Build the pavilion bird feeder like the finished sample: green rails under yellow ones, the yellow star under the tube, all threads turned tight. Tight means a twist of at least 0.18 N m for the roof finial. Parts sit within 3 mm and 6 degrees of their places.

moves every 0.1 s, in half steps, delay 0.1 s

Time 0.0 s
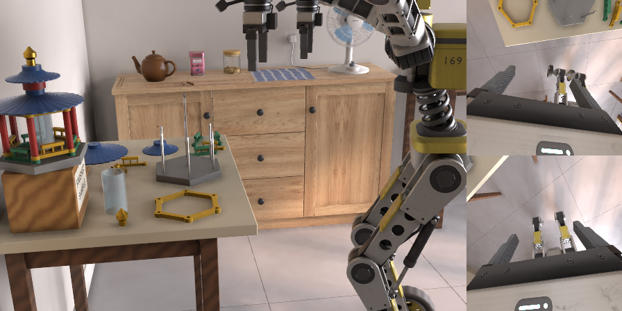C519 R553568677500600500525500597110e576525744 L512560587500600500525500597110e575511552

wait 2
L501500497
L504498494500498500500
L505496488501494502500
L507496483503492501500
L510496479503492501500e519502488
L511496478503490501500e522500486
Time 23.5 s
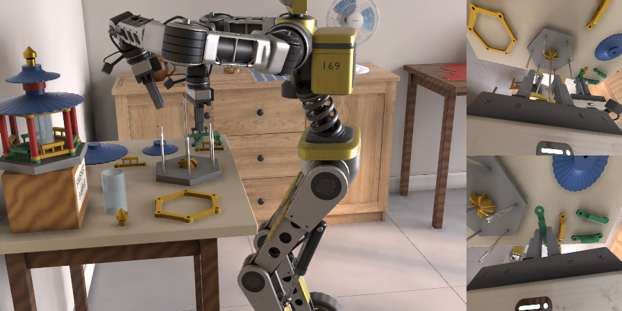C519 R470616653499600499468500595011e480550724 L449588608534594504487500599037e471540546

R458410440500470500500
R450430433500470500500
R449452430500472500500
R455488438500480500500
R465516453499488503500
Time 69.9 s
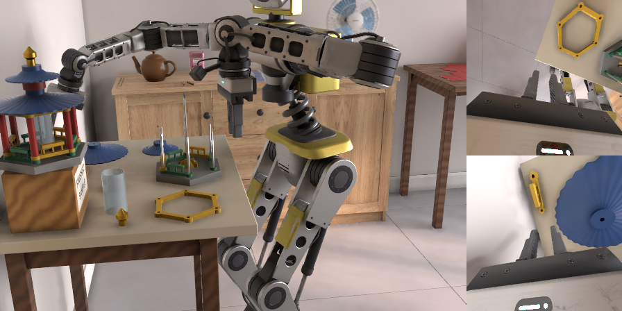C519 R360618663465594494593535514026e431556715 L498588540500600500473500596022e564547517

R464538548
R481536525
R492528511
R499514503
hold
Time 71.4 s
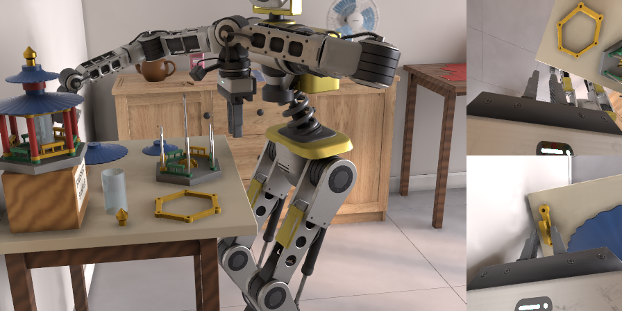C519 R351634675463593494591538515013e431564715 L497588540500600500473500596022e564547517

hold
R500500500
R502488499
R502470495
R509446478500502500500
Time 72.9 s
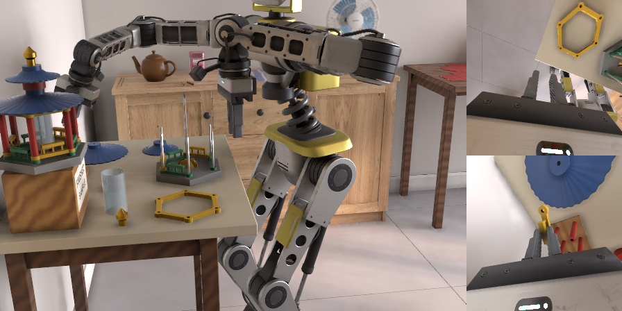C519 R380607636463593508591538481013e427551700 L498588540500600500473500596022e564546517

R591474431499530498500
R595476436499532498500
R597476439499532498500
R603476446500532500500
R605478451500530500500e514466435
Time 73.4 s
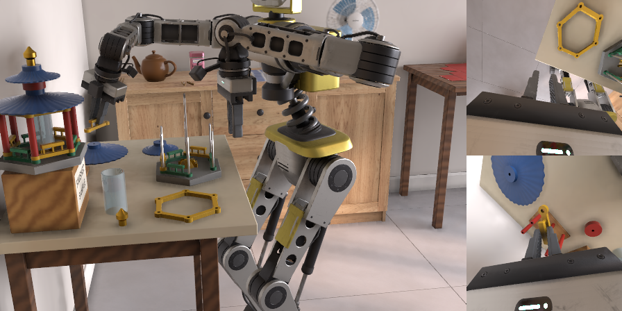C519 R405600618467593518582537456013e427547682 L497588540500600500473500596022e564547517

R607478455500530500500e522444433
R610480460499530498500e529436434
R612482465499528498500e535436437
R613484472500526500500e535452442
R614486478500524500500e536466443
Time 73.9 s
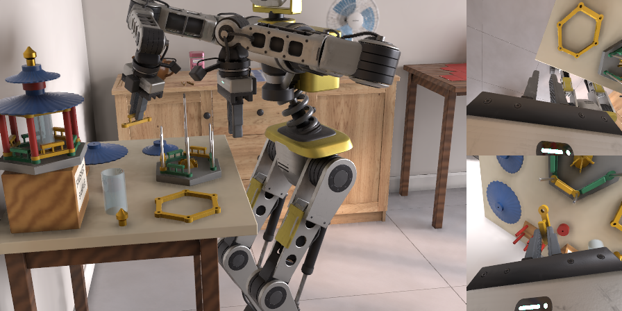C519 R435594607472593526567538436013e433534664 L497588540500600500473500596022e564547517

R617490483499520498500e539464449
R618496489499518498500e538472451
R612502495500514500500
R594514499
R571526502499502498500
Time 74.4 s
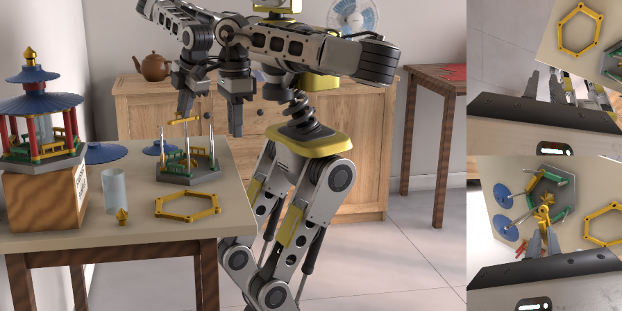C519 R466593604476592530556538426013e443526650 L498588540500600500473500596022e564547517

R539530502
R514526502
R503514501
hold
hold
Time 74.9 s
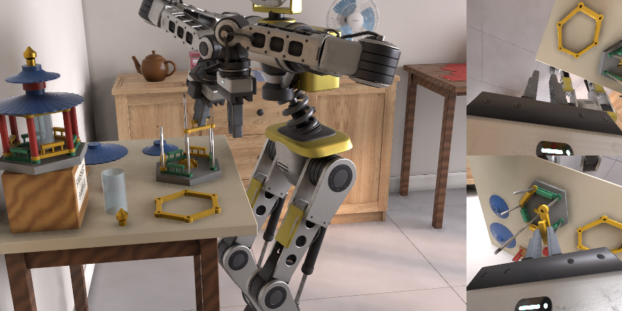C519 R474599605477593529556537426013e446529645 L497588540500600500473500596022e564547517

hold
R497504499502502499500
R499508498
R499510498
R500510500
R500512500
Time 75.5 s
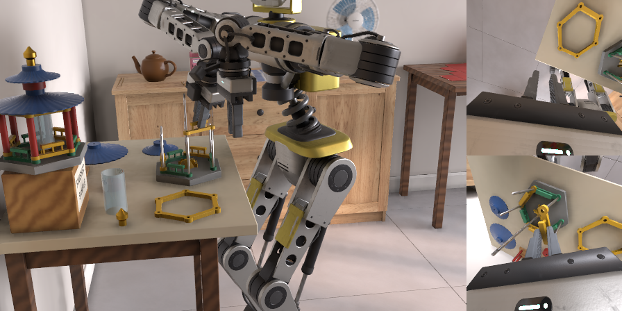C519 R473600604478593531555538426013e446530645 L498588540500600500473500596022e564547517

R500512500
R502512499
R500510500
R500506500
hold
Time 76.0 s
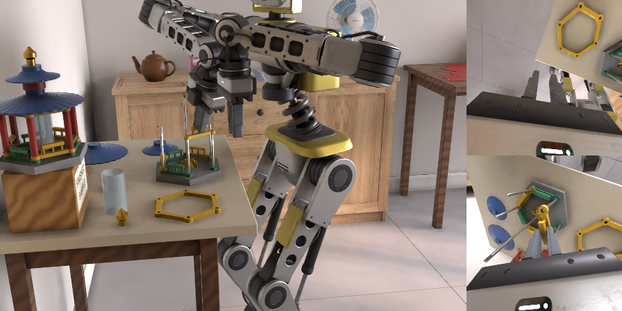C519 R474603604478593530555538426013e446531644 L498588540500600500473500596022e564547517

hold
R500514500
R500530500
R500554500
R499574498
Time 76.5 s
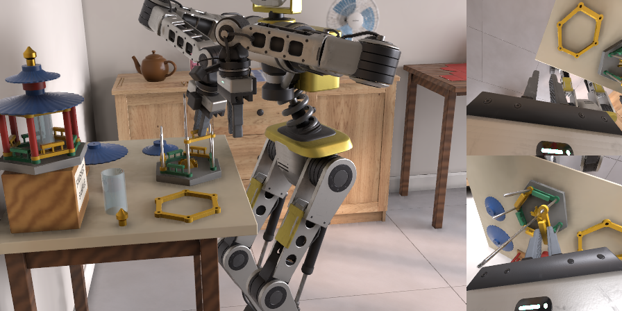C519 R474607604478593531555538426013e446533643 L498588540500600500473500596022e564547517

R500580500
R500570500500500500500
R498550501
R500530500
R500516500
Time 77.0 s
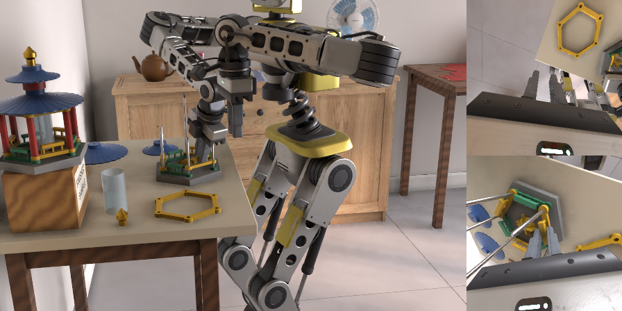C519 R473625604478593531555538426013e446543639 L498588540500600500473500596022e564547517

R500508500500500500510
R500502500500500500509
hold
hold
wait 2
R500484500
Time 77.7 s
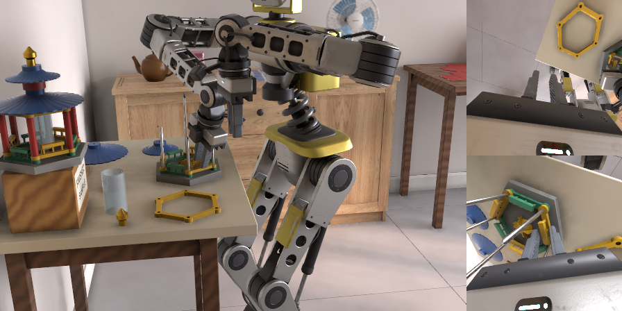C519 R473627604478593531555538426022e446544639 L497588540500600500473500596022e564547517

R498464501
R494434501
R487406500497502499500
R471392501495502496500
R453392504493502495500
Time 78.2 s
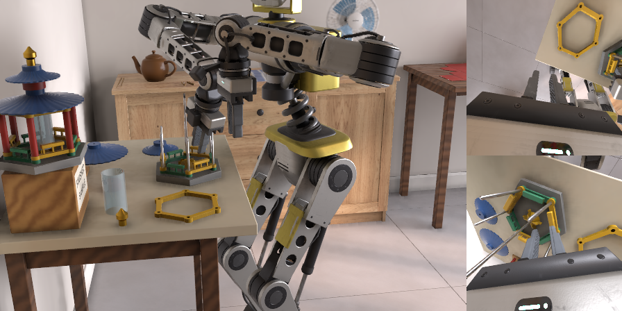C519 R472613604478593530555537425022e445536643 L498588540500600500473500596022e564547517

R431404506492502493500
R414420508489504492500
R398442507489504492500
R387462508487504491500
R381482509487504491500
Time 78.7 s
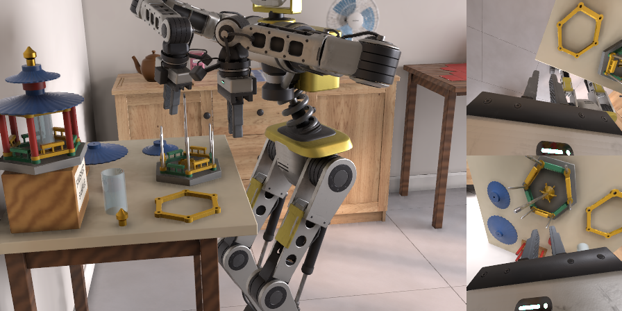C519 R452590606486597522555526421022e437526661 L498588540500600500473500596022e564547517

R379496510487504491510
R379510510487504493500
R381522509486504494500
R383534508486504494500
R386542509487504493500
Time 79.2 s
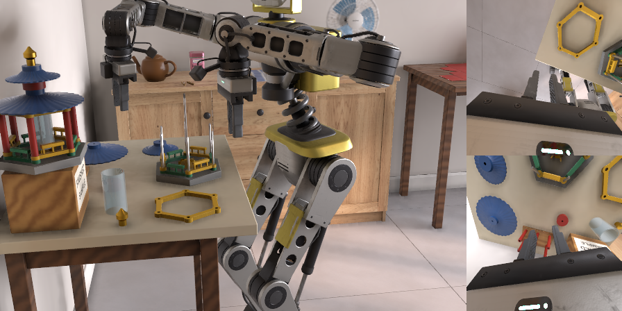C519 R420589608495599509553511416032e430533675 L498588540500600500473500596022e564547517

R392554508490504494500
R400562506491502496500
R421568504493502499500
R445566503
R469550500
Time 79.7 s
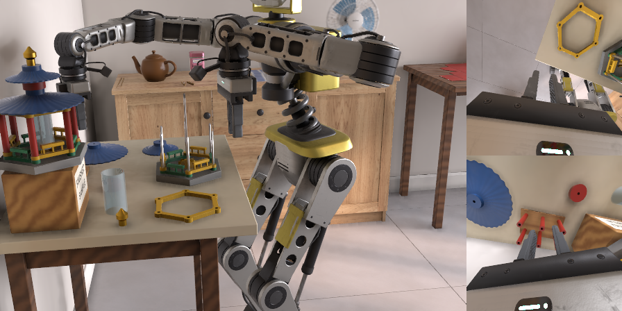C519 R392604611501600500551500414032e428545673 L497588540500600500473500596022e564547517

R487532497
R497516499
hold
hold
hold
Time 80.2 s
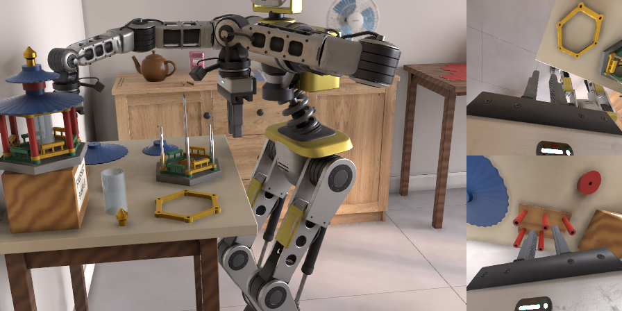C519 R388612611500600500551500414032e429550670 L497588540500600500473500596022e564547517

R503518496
R504534495
R504540498
R502532499
R500520500
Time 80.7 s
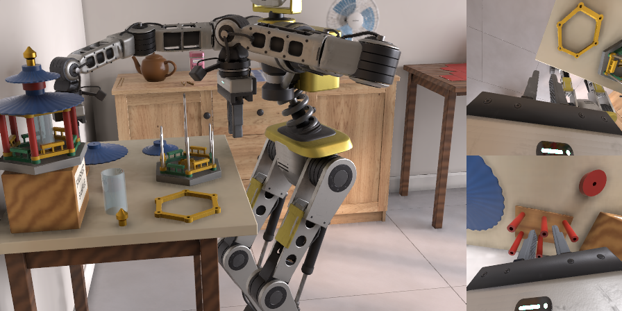C519 R389619611500600500551500414032e429553670 L497588540500600500473500596022e564547517

R500510500500498500468
hold
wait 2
R500498500
R500486500
R502472499
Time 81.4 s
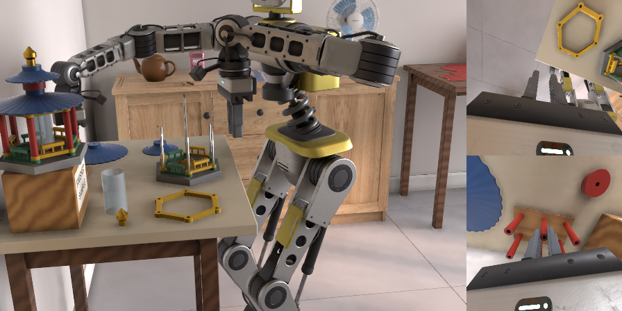C519 R389621611500600500551500414013e429554670 L497588540500600500473500596022e564547517

R507454501
R518444504
R547446512
R578456521e492456560
R599466526e496460567
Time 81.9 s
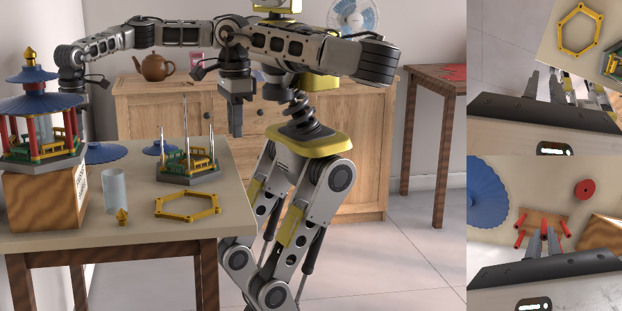C519 R394609612499600500551500414013e428547675 L497588540500600500473500596022e564547517

R607470529
R607468529
R606460527
R602450524
R596444525
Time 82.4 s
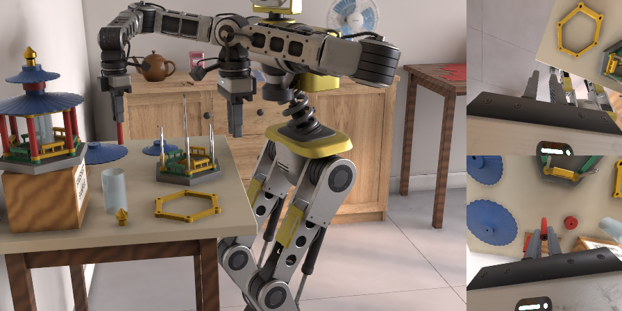C519 R421599619499600499551500414013e428538691 L497588540500600500473500596022e564547517

R586440524
R574442518
R558462513
R541486510
R523508506
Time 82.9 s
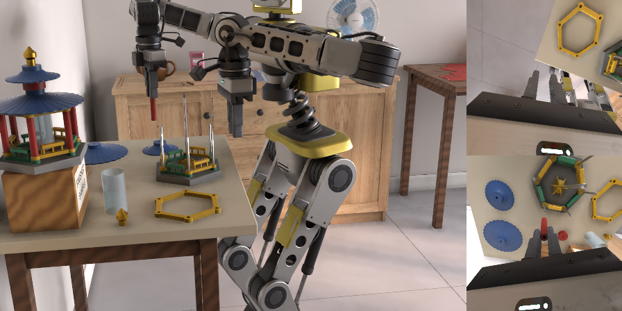C519 R443585625499600500551500414013e430530696 L498588540500600500473500596022e564547517

R507518501
R500514500
hold
hold
hold
R502504499
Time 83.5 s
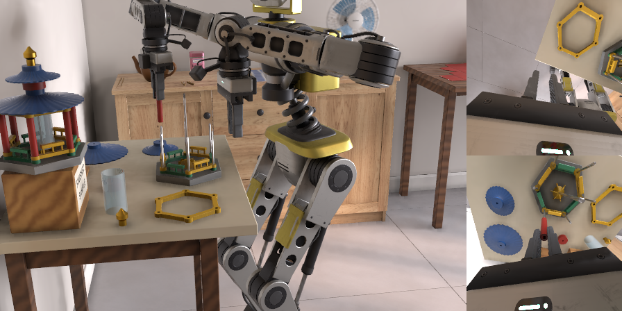C519 R446587625500600500551500414013e430531696 L498588540500600500473500596022e564547517

R501510497
R501512497e501496497
R502512499e500498500
R502510499
R500512500
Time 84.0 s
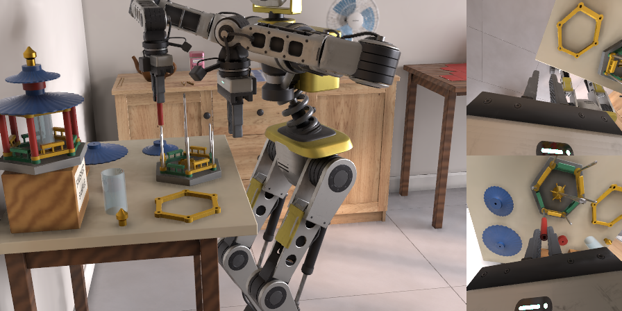C519 R446590625500600500551500414013e430531695 L497588540500600500473500596022e564547517

R500512500
R500510500
hold
hold
hold
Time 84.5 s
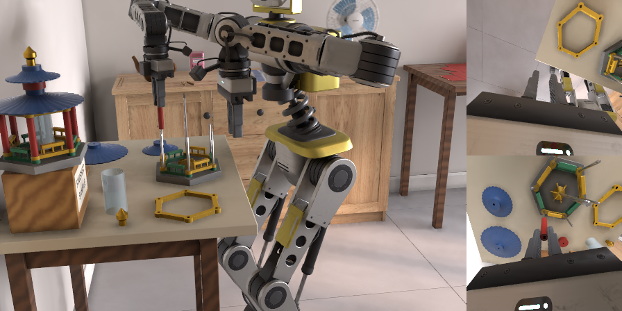C519 R446592625500600500551500414013e429532695 L498588540500600500473500596022e564547517

R500510500
R500526500
R500552500
R500570500
R500572500
R500564500
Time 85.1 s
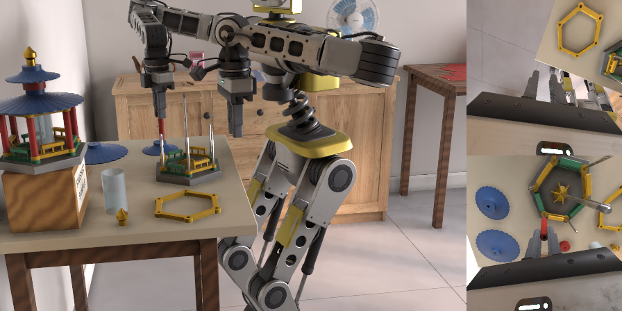C519 R446602625500600500551500414013e428537694 L498588540500600500473500596022e564547517

R500546500
R500528500
R500514500
R500506500498500501513
hold
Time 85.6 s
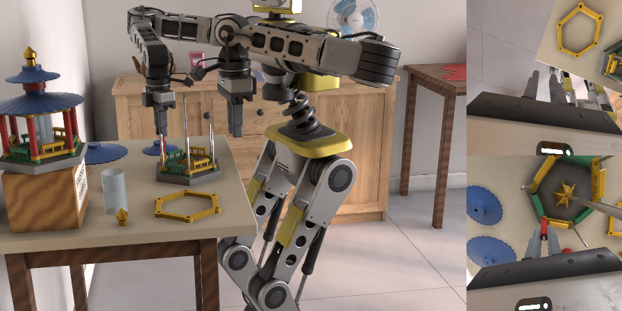C519 R446613625500600500551500414013e427543693 L497588540500600500473500596022e564547517

hold
R500500500
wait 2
R500486500
R498470501
R489456501e506472504
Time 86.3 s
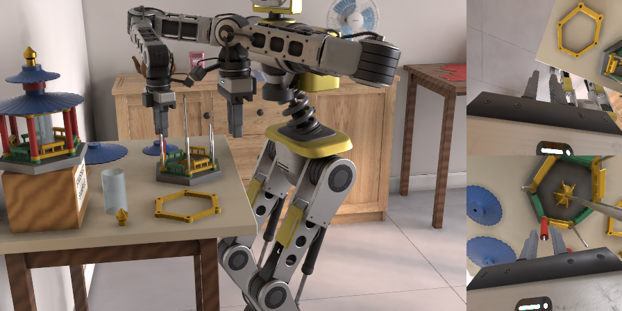C519 R446613625500600499551499414026e427542693 L497588540500600500473500596022e564547517

R476454501502500499506
R444470499
R413492501
R394508502
R386512502
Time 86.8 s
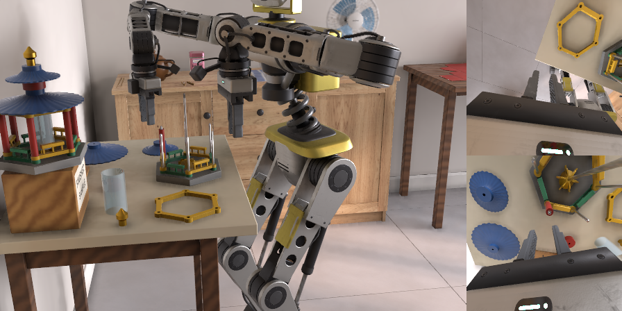C519 R434604625500600500551500414032e428539696 L498588540500600500473500596022e564547517

R384510501
R381506500
R381502500
R388504501
R406514501
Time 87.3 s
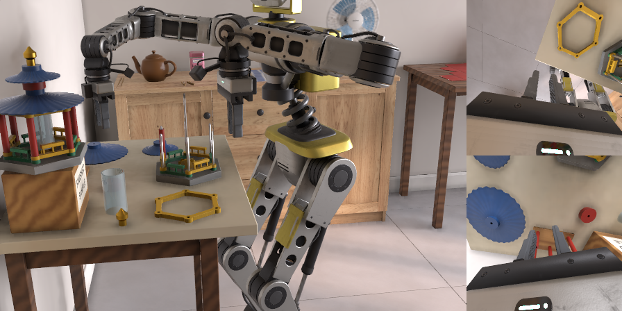C519 R403606625501600500551500414032e427543693 L497588540500600500473500596022e564547517

R430524500
R459528498
R484524499
R497516499
hold
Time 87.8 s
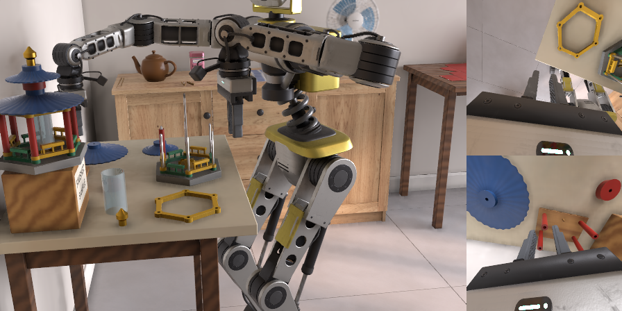C519 R387612626500600500551500414032e426548686 L497588540500600500473500596022e564547517

R500500500500502500500
hold
R500502500
R502516499
R504532498
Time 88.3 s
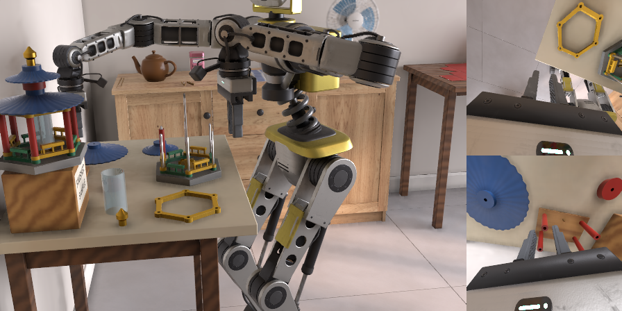C519 R387612626500600500551500414032e426549686 L498588540500600500473500596022e564547517

R502538499
R500532500
R500520500
R502510499500500500467
R500502500
